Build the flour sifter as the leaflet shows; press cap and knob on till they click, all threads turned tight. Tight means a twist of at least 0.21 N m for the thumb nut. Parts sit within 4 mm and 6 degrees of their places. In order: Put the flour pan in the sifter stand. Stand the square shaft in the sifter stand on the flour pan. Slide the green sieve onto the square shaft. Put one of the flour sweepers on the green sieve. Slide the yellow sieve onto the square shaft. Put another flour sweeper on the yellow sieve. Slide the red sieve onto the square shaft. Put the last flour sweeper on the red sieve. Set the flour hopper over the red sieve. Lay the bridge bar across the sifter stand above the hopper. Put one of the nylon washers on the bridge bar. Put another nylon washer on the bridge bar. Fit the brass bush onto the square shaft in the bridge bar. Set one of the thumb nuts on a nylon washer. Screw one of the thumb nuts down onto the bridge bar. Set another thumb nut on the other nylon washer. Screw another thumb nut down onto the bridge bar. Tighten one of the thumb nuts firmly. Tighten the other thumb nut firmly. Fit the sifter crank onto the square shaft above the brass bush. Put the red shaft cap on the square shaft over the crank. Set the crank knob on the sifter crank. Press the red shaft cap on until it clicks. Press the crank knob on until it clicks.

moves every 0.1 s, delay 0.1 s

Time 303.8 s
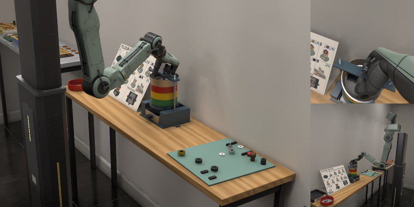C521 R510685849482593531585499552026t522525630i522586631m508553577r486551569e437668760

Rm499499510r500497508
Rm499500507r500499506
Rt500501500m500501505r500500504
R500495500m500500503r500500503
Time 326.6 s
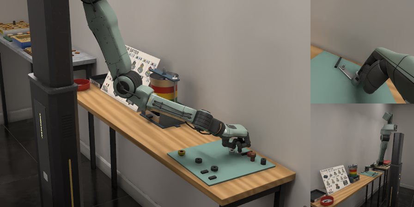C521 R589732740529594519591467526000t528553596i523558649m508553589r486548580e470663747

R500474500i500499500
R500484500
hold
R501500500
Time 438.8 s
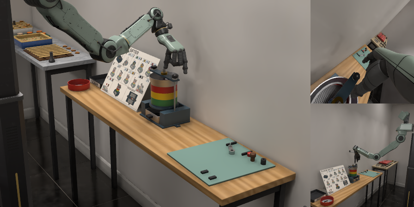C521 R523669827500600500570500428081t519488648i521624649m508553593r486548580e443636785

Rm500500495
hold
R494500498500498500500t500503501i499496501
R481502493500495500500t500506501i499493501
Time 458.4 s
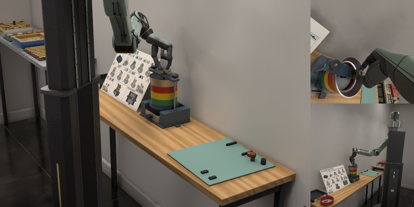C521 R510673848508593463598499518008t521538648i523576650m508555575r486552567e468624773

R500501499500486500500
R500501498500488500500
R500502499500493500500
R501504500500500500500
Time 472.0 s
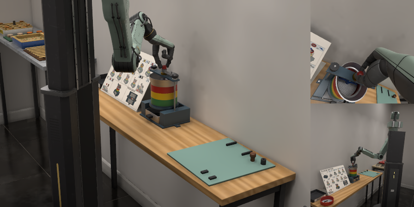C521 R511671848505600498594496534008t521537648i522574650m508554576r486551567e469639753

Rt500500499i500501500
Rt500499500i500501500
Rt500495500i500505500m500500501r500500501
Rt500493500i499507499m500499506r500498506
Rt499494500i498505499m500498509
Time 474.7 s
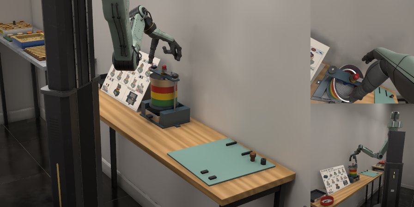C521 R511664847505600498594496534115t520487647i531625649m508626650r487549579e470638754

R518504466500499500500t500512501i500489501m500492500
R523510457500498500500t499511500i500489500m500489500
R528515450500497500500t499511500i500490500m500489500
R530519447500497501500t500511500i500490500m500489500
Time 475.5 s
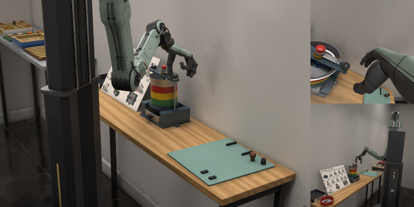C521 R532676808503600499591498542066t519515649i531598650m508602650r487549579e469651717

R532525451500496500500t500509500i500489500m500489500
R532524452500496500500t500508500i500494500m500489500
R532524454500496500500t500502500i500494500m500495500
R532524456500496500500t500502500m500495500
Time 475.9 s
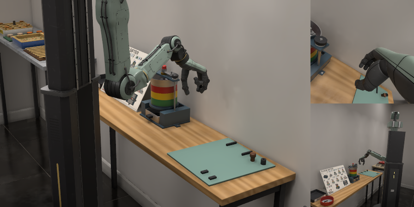C521 R546687786502600499588499548043t519526649i531587650m508588650r487549579e464652706

R533523457500496500500t500498500i500499500m500499500
R535522457500496500500t500505499i500497499m500496499r500500499
R536524456500496500500t500502500i500499500m500498500r500500501
R538525456500496500500t500503500i500498500m500498500r500500501
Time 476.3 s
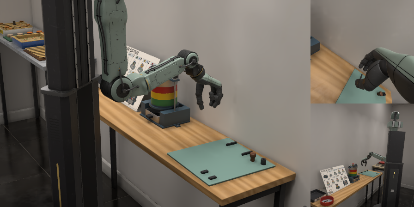C521 R561697767501600500584499554038t519527648i531583650m508585650r486549579e464652705

R539525456499496500500t501509499i499495499m500495499r500500498
R540525455499496500500t500501500i500500499m500499500r500499500
R541525456499496500500t500498500i500502500m501501500r500500501
R542525456500497500500r500500501
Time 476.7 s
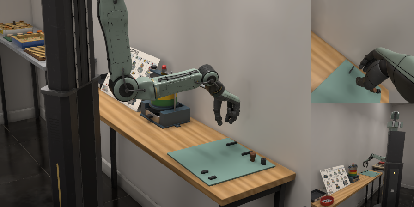C521 R578709747500600500581500559030t520532648i530581649m508582649r487548579e475651706

R540525458500498500500
R536524459499499499500
R530519467
R524513479
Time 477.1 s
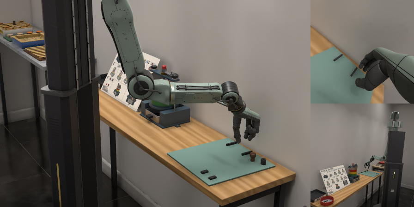C521 R595720728499600501579500561036t520528648i530583650m509584650r486548580e491648704

R516507490
hold
R501500500
hold
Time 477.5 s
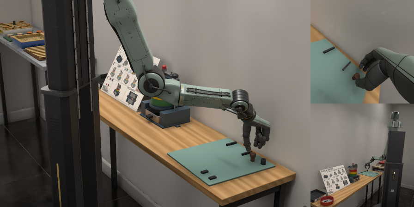C521 R600722724500600500579500561036t520528648i530583650m509584650r486548580e496646703

hold
hold
hold
hold
R500510500
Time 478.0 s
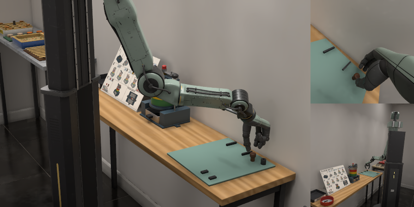C521 R600722724500600500579500561036t520528648i530583650m509584650r486548580e496646703

R500519500
R499520500
R500515500
R500508500
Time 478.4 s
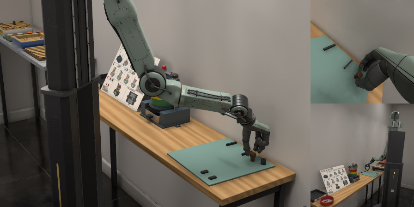C521 R600730724500600500579500561036t520528648i530583650m509584650r486548580e498645703

hold
hold
Rt500501500i500499500m500499500
Rt500504500i500496500m500495500
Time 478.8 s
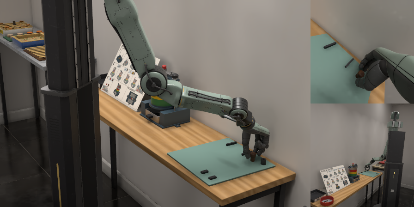C521 R600731724500600500579500561036t520528648i530583650m509584650r486548580e498645703

hold
Rt500504500i500496500m500495500
Rt500503500i500496500m500495500
Rt500503500i500496500m500495500
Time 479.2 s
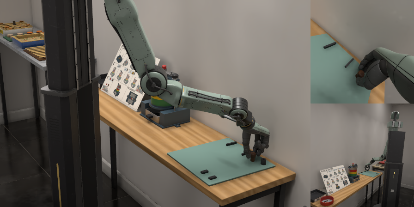C521 R600731724500600500579500561026t520533648i530578650m509577650r486548580e498645703

Rt500503500i500496500m500495500
Rt500503500i500496500m500495500
Rt499499500i500496500m499500500
Ri500496500
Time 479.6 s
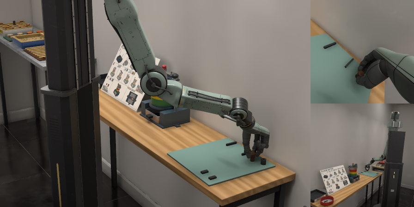C521 R600731724500600500579500561020t520534649i531573650m508573650r486548580e498645703

Ri500495500
Ri500495500
Rt501506499i500498499m500498499
Rt502514497i499496498m500494498r500500497
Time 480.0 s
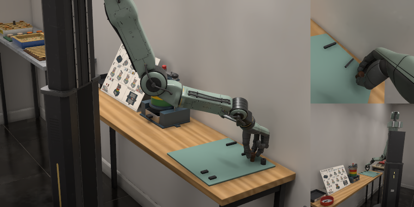C521 R600731724500600500579500561020t519533648i531569650m508574650r486548580e498645703

Rt502516496m500493497r500500496
Rt502515496i498493497
Rt502517495i498491497m500492497r500500497
Rt502520494i498490496m500490496r500500497
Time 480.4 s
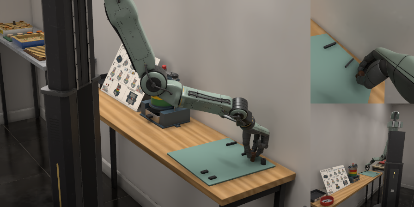C521 R600731724500600500579500561016t520537648i530570650m508573649r487548575e498645703

Rr500500497
R500498500r500501497
R498488502r500501497
R495478506
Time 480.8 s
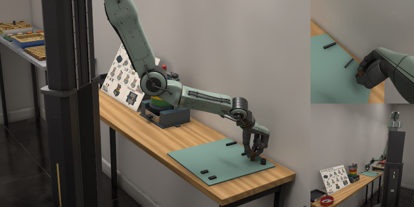C521 R600729725500600500579500561016t520537648i530570649m508572649r486549571e497646703

R488473516500499500500m499491496r500501497
R480471526t502523492i498489496m499489495
R473469536501499501500t503526491i498488495m499488494r500501498
R469467543t503528490i498486495m499486494r500502499
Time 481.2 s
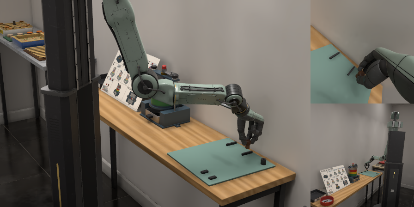C521 R592716735500600500578500562015t519537648i530570649m508572649r486550568e486649706

R466467546501499501500
R465468546501498501500r500501499
R465470546501498502500i497487495
R465470547502498502500
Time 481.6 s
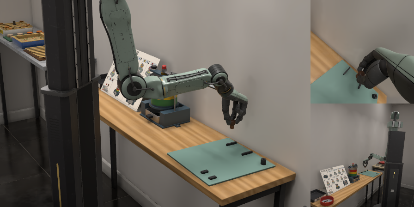C521 R577701755499600501577500564014t519538648i531569649m507572649r486552567e475651708

R465470548502498501500
R464471548502498501500
R464471548502498502500
R464471548502498502500
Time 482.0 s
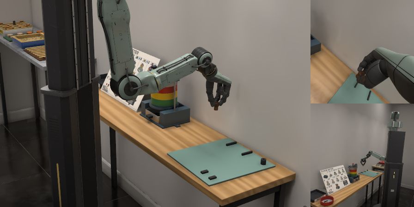C521 R562688776498600503576499565014t519538648i531569649m507572649r486552567e471651709

R465472548501498501500
R465473549501497501500
R464473549502498502500
R464473549502498502500
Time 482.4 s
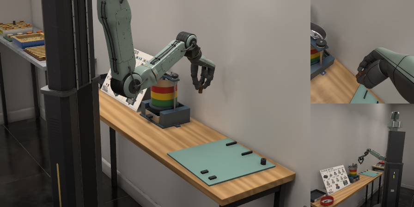C521 R546676798497600504574499567014t519538648i531569649m507572649r486552567e473651714

R464474549
R464475549501498501500
R464477549
R465479548501499501500
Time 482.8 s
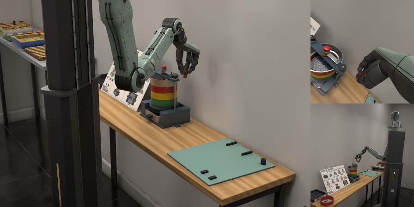C521 R531665819496600505572499569014t519538648i531569649m507572649r486552567e475648726

R469485541
R475493532
R485504519
R494511507
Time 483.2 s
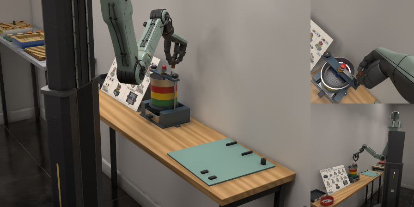C521 R520662834496600505572499569014t519538648i531569649m507572649r486552567e475646736

R499509501
R501503499t501521493i498491496m501489495
Rt501518494i498492497m501490495
R500500500
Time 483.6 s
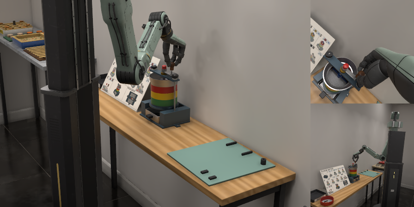C521 R520665834496600506572499569015t519537648i531569649m508573649r486552567e475646735

hold
hold
hold
R500501501
R499502502499500499500
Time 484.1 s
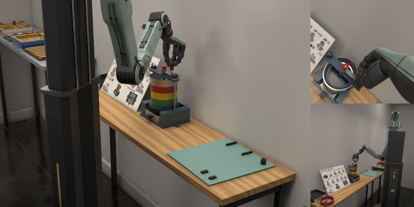C521 R520665834496600506572499569015t519537648i530569649m508573649r486552567e475646735

R499503503498500499500
R499504502
R500505501
R500505500
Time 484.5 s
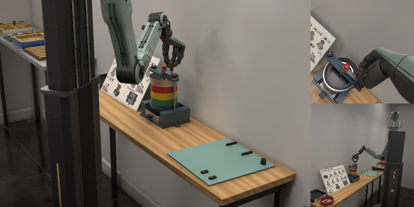C521 R519666835497600504572500569015t519537648i530569649m508573649r486552567e475646736

R500505500
R500505500
R500505500
R500505500
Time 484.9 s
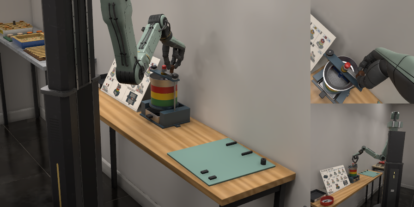C521 R519669835496600504572500569015t519537648i530569649m508573649r486552567e474646735

R500504500
hold
R499501500t502522493i498490497m499488495
Rt502525492i498489496m499487494
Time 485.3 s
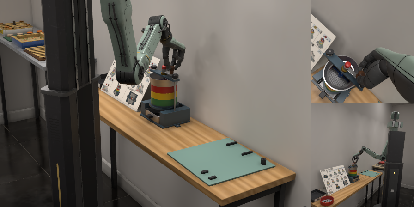C521 R519669835497600504572499569015t519537648i530569649m508573649r486552567e474646735

Rt503527490i498487495m499485493
R499501499m500485493
R497501499
R497501499
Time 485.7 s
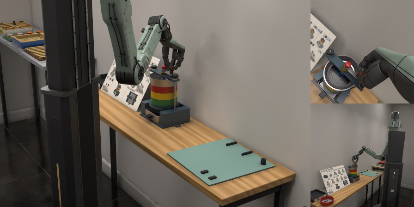C521 R519669835497600504572499569014t519538648i531569649m507573649r486552567e474646734

R498501499
hold
R499501500
hold
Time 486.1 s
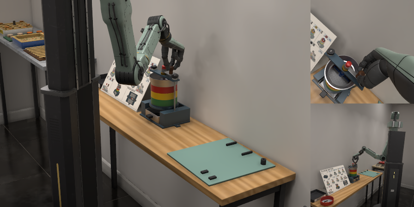C521 R518669835497600504572499569014t519538648i531569649m507573649r486552567e474646734

Rt501514496i498494498m500492497
Rt501500500i500499500m500499500
Rt500499500i500501500m500501500
hold
Rt500500499i500501500m500501500
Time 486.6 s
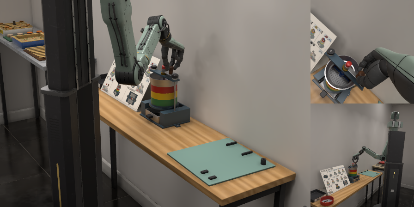C521 R518669835497600504572499569018t519535648i531570649m507574649r486552567e474646734

Ri500501500m500501500
Rt500496500i500506500m500505500r500500501
Rt500492501i500514500m500510500r500498505
Rt501492501m501510500r500499506
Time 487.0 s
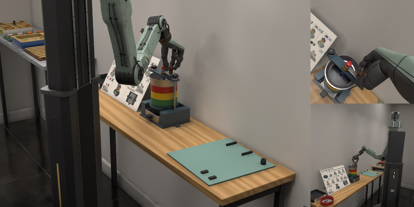C521 R518670835496600504572500569024t519533648i531573649m507578649r486552568e474646734

Rt501496501i499507501m501504501r500499506
Rt501500500r500499506
Rm500499500r500499505
R500495500t500501500r500498505
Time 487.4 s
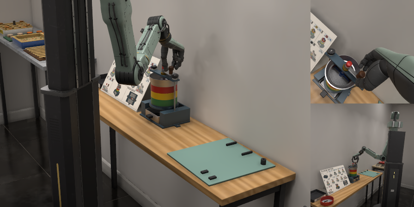C521 R518670835496600504572500569037t520528649i531583650m508584650r487550576e474646734

R500486500r500499503
R500480500
R500481500
R500487500
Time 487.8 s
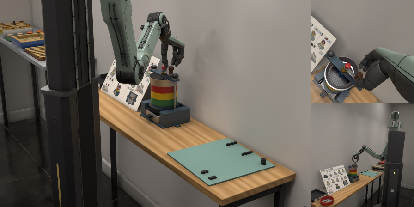C521 R518664835497600504572499569036t520528649i531583650m508584650r487548580e475646737

R500494500
hold
hold
hold
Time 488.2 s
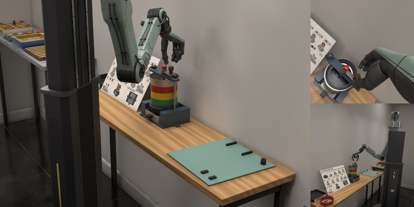C521 R518661835497600504572500569036t520528649i531583650m508584650r487548580e475645737

Rt505502500i501506500m500501501
Rt534518497i502522500m500516504r500499508
Rt557542482i503555490m500546503r498510540
Rt556563463i503573473m498581484r494560563
Rt524571449i501557472m497577472r491612537
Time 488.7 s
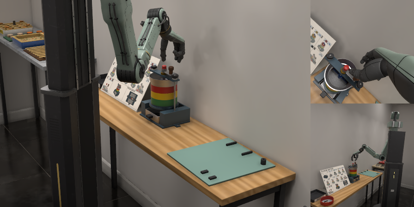C521 R518661835497600504572500569050t577566633i534637642m508632653r484560623e475645738

Rt494558455m498549472r493613494
Rt483534474i500511490
Rt490511491i499501500m500503496
Rt496493507i492474520m499481513r500494505
